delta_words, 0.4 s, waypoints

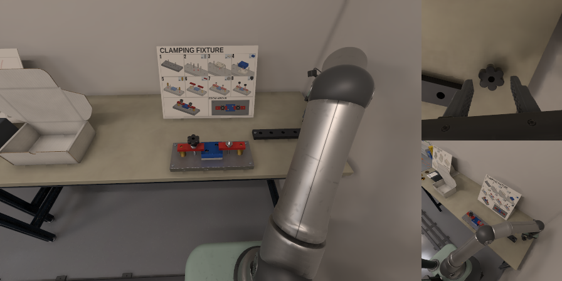R 431 488 584, 0 100 0, 92 0 40, 52. Camera 547, 0 75 66, 100 0 0

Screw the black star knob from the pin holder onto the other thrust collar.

R down 33 near 2 tipaway 0 open 1
